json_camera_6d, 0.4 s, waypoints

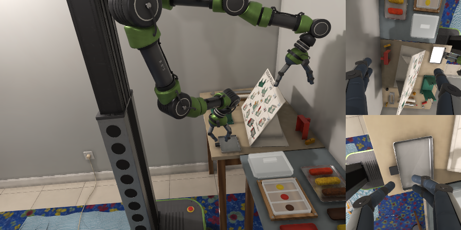R 248 120 1325, 23 83 50, 97 -15 -19, 35, tips 0 -26 146, 12 25 147, -12 25 147. L 535 -147 1138, 12 86 50, -99 9 7, 126, tips 0 75 145, 12 -74 147, -12 -74 147. Base. Camera 1659, -12 -86 -50
{"right": {"position": [0.248, 0.120, 1.325], "rotation": [0.088, -0.531, 0.843, 0.970, -0.147, -0.193], "gripper": 0.035, "thumb": [0.000, -0.026, 0.146], "index": [0.012, 0.025, 0.147], "middle": [-0.012, 0.025, 0.147]}, "left": {"position": [0.535, -0.147, 1.138], "rotation": [-0.013, 0.504, -0.864, -0.993, 0.094, 0.070], "gripper": 0.126, "thumb": [0.000, 0.075, 0.145], "index": [0.012, -0.074, 0.147], "middle": [-0.012, -0.074, 0.147]}, "base": [0.000, 0.000, 0.000]}

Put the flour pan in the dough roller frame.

{"right": {"position": [0.232, 0.118, 1.350], "rotation": [0.023, -0.508, 0.861, 0.980, -0.158, -0.120], "gripper": 0.035, "thumb": [0.000, -0.027, 0.146], "index": [0.012, 0.026, 0.147], "middle": [-0.012, 0.026, 0.147]}, "left": {"position": [0.535, -0.147, 1.139], "rotation": [-0.013, 0.504, -0.864, -0.993, 0.094, 0.070], "gripper": 0.126, "thumb": [0.000, 0.075, 0.145], "index": [0.012, -0.074, 0.147], "middle": [-0.012, -0.074, 0.147]}, "base": [0.000, 0.000, 0.000]}
